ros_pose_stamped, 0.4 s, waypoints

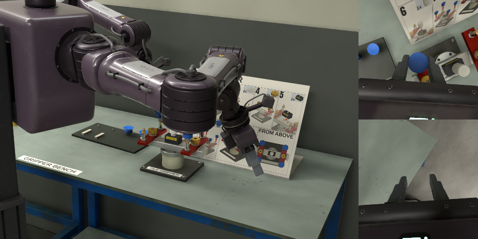R 392 -404 183, 37 -20 -90, -49 -87 0, 43. L 483 83 157, 41 -4 -91, -11 -99 0, 35. Base. Camera -486 -1145 714, 61 71 -35, 77 -64 3
right_pose: {position: {x: 0.3917, y: -0.4042, z: 0.1829}, orientation: {x: 0.945, y: -0.245, z: 0.212, w: 0.053}}
right_gripper: {position: 0.0433}
left_pose: {position: {x: 0.4827, y: 0.0826, z: 0.1572}, orientation: {x: 0.976, y: -0.057, z: 0.208, w: 0.010}}
left_gripper: {position: 0.0353}
base: {forward: 0.0000, left: 0.0000, turn_left: 0.000}

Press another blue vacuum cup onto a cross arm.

right_pose: {position: {x: 0.3930, y: -0.4038, z: 0.1831}, orientation: {x: 0.946, y: -0.240, z: 0.212, w: 0.053}}
left_pose: {position: {x: 0.4840, y: 0.0842, z: 0.1612}, orientation: {x: 0.978, y: -0.055, z: 0.200, w: 0.011}}
left_gripper: {position: 0.0003}
base: {forward: 0.0000, left: 0.0008, turn_left: -0.001}
